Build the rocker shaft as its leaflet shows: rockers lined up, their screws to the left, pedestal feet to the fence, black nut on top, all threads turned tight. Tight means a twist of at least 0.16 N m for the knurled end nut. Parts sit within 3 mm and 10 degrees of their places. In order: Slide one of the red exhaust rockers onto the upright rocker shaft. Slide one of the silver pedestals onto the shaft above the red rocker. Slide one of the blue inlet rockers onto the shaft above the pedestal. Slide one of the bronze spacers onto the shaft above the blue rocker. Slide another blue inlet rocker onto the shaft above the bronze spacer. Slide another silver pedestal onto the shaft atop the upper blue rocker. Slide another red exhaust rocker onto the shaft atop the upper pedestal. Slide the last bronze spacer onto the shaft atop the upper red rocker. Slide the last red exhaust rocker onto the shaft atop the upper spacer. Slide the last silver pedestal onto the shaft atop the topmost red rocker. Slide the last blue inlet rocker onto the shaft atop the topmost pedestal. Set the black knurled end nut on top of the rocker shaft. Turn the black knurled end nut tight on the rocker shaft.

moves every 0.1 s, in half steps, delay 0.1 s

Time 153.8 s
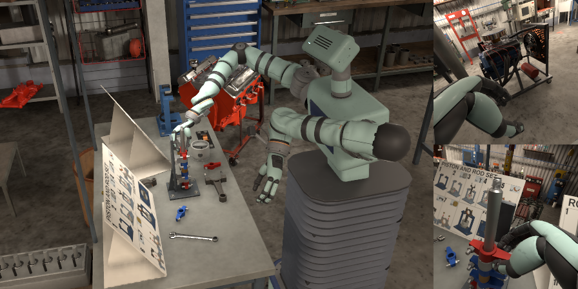C531 R461720607507583444402495481020t513523604i521556605m506556605e523657690 L521681486453588491481499598038t513486605i520435605m505436606e595631469

Ri499501500
Rm499500501
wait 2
R502482504e502482496 Le496500500
R502464510
R501452520
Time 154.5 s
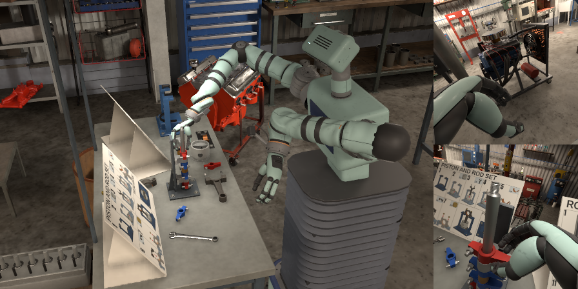C531 R461718608507583444402495481025t512520604i520558605m505558606e523656690 L520681486453588491481500598038t513486605i520435605m505436606e595631469

R499446530t500497500i500503500m500503500
R497446534t500493500i500507500m500507500
R499452530
R501462524
R501472516
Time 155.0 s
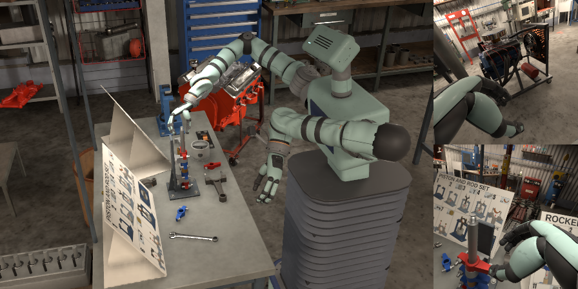C531 R460705615506583444402495481036t512515604i520564605m505564606e529648695 L521681486453588491481499598038t513486605i520435605m505436606e595631469

R500484508
R502494502
hold
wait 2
R504496500498502498500
R504496496490508492500
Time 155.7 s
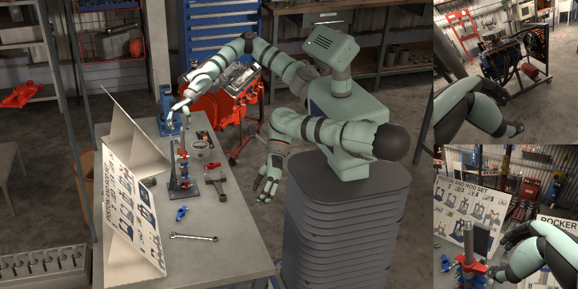C531 R460702617507583444402495481038t512514604i520565605m505565606e531648696 L521681486453588491481500598038t513486605i520435605m505436606e595631469

R502496494479516483500
R502496492471522473500
R500496490461530466500
R496494490450540456500
R492492492442548446500
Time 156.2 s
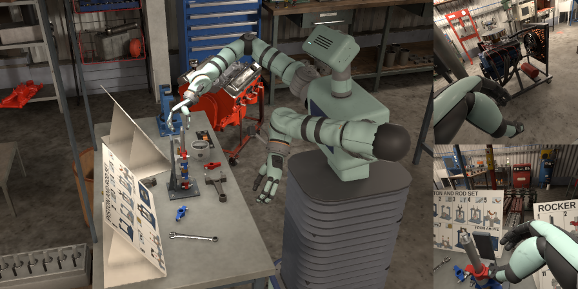C531 R460702615510566425401513498038t512514604i520565605m505565606e531650697 L521681486453588491481499598038t513486605i520435605m505436606e595631469

R486490499433554437500
R478492507425558429500
R471496517419564423500
R465502531412570413500e501538514
R464510543408574408500e505542516 Le498506498
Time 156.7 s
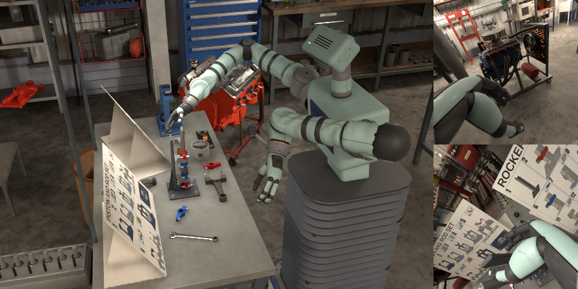C531 R453698615483504401436575514038t512514604i520565605m505565606e530657699 L521681486453588491481499598038t513486605i520435605m505436606e595631469

R462520556402576404500
R465530567396578402500
R473546575394580400500
R483558579390582400500
R491566580388582402500
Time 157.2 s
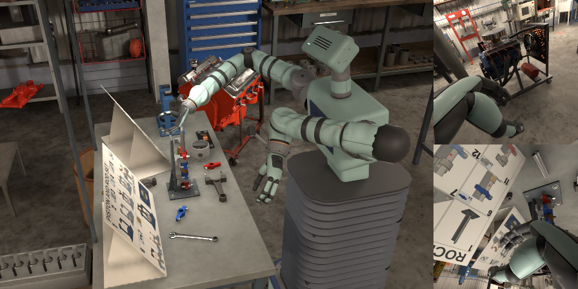C531 R440706633410482459510582443038t512514604i520565605m505565606e533668704 L521681486453588491481499598038t513486605i520435605m505436606e595632469

R503570578386582406500e515530513
R513570572386584410500e517526513
R521568567389584416500e521528515
R528564561393584424500e523526515
R530556555399582432500e521522513
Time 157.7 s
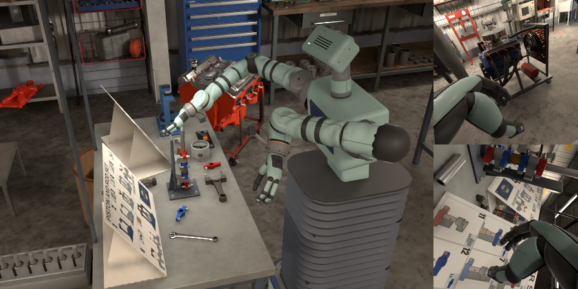C531 R442728656422560515470485406038t512514604i520565605m505565606e539676709 L521681486453588491481499598038t513486605i520435605m505436606e595632469

R530550549406580440500e518520511
R530544543412576445500
R528534539420572453500
R525528535432566461500
R521522529443558466500
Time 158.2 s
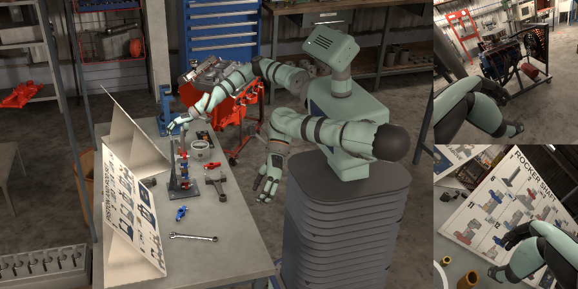C531 R451744669470593480407467485038t512514604i520565605m505565606e545681713 L520680487453588491481499598038t513486605i520435605m505436606e594632469

R519518525451550472500
R517514521461542480500
R513510516471532485500
R508504510482520489500
R504500504
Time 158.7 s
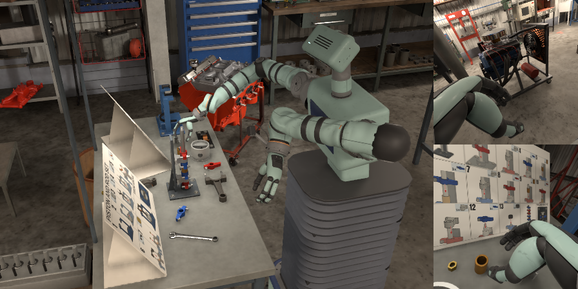C531 R455749675477584451407496537038t512514604i520565605m505565606e549683715 L521680487453588491481500598038t513486605i520435605m505436606e594632469

hold
R502496498500500500500
hold
R504496500
R502498496
R497504486
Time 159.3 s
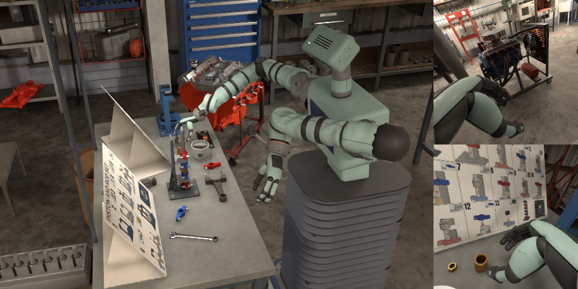C531 R456749675478583449409500541038t512514604i520565605m505565606e549683715 L521680487453588491481500598038t513486605i520435605m505436606e594632469

R493510476
R491518470
R493524468
R497528478
R500528488
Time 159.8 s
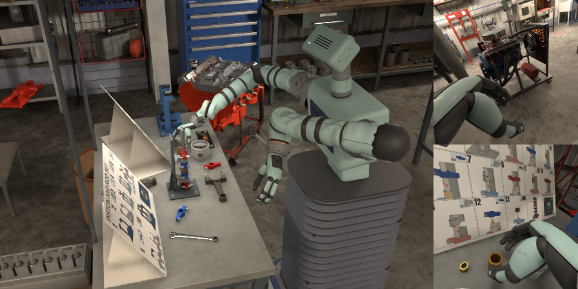C531 R454755668478583449409500541038t512514604i520565605m505565606e547690712 L520681486453588491481500598038t513486605i520435605m505436606e594632469

R502522494500500502500
R502514500
hold
hold
R502496498
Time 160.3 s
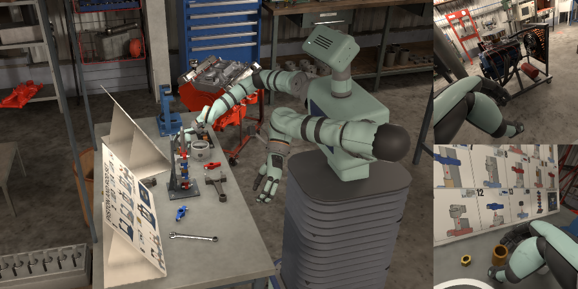C531 R453760668477583449409500541038t512514604i520565605m505565606e546695711 L521680487453588491481500598038t513486605i520435605m505436606e594632469

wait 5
R502496498t500506500i500495500m500494500
hold
Ri500495500m500494500
R502496500t500504500i500495500m500494500
Rt500504500i500495500m500494500
